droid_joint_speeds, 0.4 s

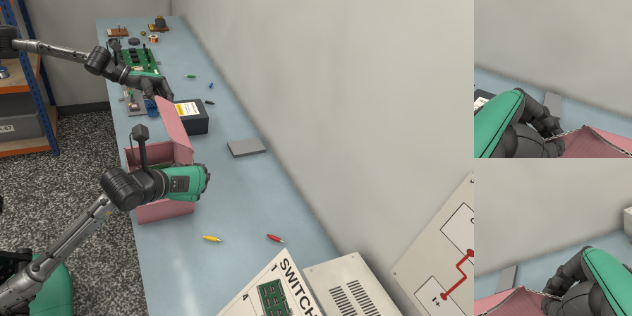R joints 35 26 -12 102 39 -59 63, 642 -153 193, 34 76 -56, 91 -41 0, 0, tips 15 37 124, 21 50 125, 4 51 125, -12 51 122, -28 51 110. L joints 67 53 -64 102 44 -36 101, 641 117 190, 32 -77 -56, -92 -39 0, 0, tips 16 -38 124, 21 -51 125, 4 -51 125, -12 -51 122, -28 -50 109. Torso joints 239. Base. Camera 475 -693 742, 34 66 -67, 92 -37 11

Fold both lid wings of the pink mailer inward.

[-0.17, -0.37, -0.16, 0.37, -1.39, -0.40, 0.96, 1.00, 0.000, 0.000, 0.000, 0.000, 0.000, 0.000, 0.000, 0.000, 0.000, 0.000, 0.000, 0.000, 0.003, -0.002, 0.000, -0.21, -0.33, 0.13, 0.32, -1.09, -1.13, 1.04, 1.00, 0.000, 0.000, 0.000, -0.002, 0.003, -0.001, 0.001, 0.003, -0.001, 0.000, 0.000, 0.000, 0.000, 0.000, 0.000, 0.000, 0.000, 0.000, 0.000]
